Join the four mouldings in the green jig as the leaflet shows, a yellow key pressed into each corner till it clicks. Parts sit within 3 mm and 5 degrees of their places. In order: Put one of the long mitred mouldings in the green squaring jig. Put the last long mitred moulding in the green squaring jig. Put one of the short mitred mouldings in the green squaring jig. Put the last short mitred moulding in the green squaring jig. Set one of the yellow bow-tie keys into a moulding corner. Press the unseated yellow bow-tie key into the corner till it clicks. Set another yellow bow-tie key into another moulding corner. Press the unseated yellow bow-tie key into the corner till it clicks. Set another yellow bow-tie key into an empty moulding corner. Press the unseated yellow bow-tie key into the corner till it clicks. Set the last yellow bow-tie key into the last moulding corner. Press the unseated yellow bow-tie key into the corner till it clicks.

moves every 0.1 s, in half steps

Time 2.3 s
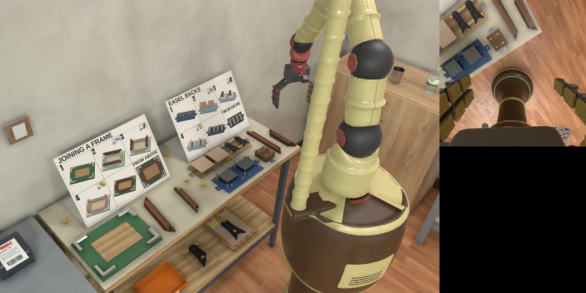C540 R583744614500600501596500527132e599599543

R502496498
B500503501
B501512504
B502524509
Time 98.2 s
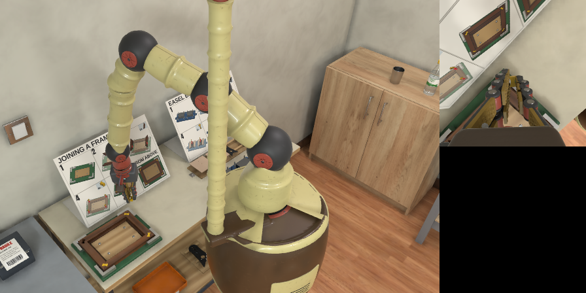C540 R420803529502598518600497504009e453635505

R409496396498506502500
R411498396
R409498396
R409500398
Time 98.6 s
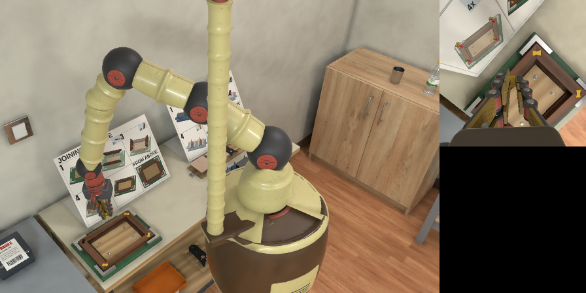C540 R401803507502598518600498502009e446640488

R414504405
R429514417
R449524440
R472532466500502502500
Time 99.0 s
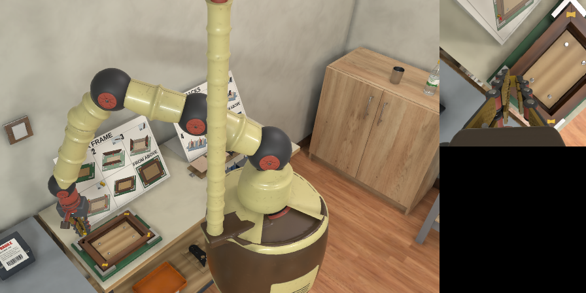C540 R386806490502598517600497502009e440648476

R489526486
R499512496
hold
hold
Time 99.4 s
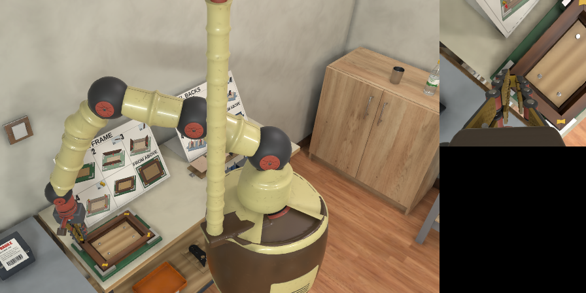C540 R384810488502598517600498501009e439652475

hold
hold
R502502498498500500500
R504508497
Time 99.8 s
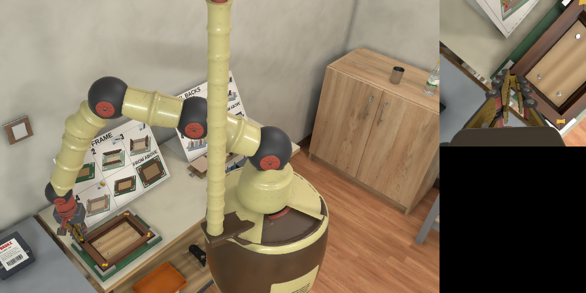C540 R384810488502599517600498501009e439652475

R504510497498500500500
R504510499
R504508499
R504508499
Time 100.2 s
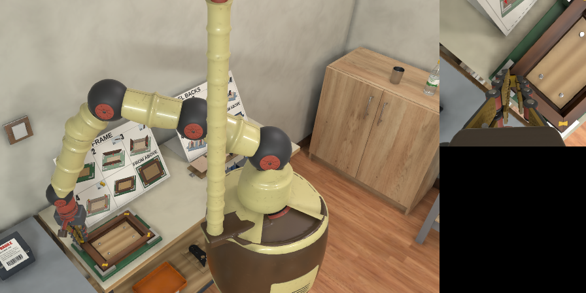C540 R384813488502599516600498501009e438654475

R502504500
R504504499
hold
hold
